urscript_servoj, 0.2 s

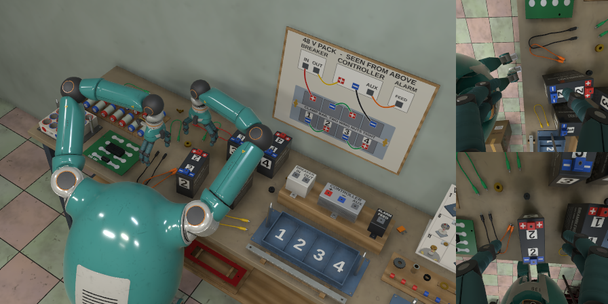R joints 140 57 -93 94 -59 89 -18, 481 -93 222, 0 0 -100, -15 -99 0, 99, tips 0 -59 146, 12 58 147, -12 58 147. L joints 140 52 -73 115 -54 92 75, 324 23 248, 0 1 -100, 93 -35 0, 99, tips 0 59 146, 12 -58 147, -12 -58 147. Torso joints 419. Base. Camera -827 -514 1603, 67 15 -73, 28 -96 5
servoj([2.4385, 0.9945, -1.6254, 1.6403, -1.0361, 1.5568, -0.3144]) # right
rq_move(54) # right
set_thumb([0.000, -0.059, 0.146]) # right
set_index([0.012, 0.058, 0.147]) # right
set_middle([-0.012, 0.058, 0.147]) # right
servoj([2.4434, 0.9014, -1.2753, 1.9989, -0.9480, 1.6097, 1.3105]) # left
rq_move(54) # left
set_thumb([0.000, 0.059, 0.146]) # left
set_index([0.012, -0.058, 0.147]) # left
set_middle([-0.012, -0.058, 0.147]) # left
set_torso([0.419])
set_base([0.000, 0.000, 0.0000])

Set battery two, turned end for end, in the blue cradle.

servoj([2.4279, 0.9970, -1.6276, 1.6545, -1.0451, 1.5426, -0.3090]) # right
rq_move(47) # right
set_thumb([0.000, -0.061, 0.145]) # right
set_index([0.012, 0.059, 0.146]) # right
set_middle([-0.012, 0.059, 0.146]) # right
servoj([2.4676, 0.8582, -1.3468, 1.9685, -0.9617, 1.5540, 1.5791]) # left
rq_move(47) # left
set_thumb([0.000, 0.060, 0.145]) # left
set_index([0.012, -0.060, 0.146]) # left
set_middle([-0.012, -0.060, 0.146]) # left
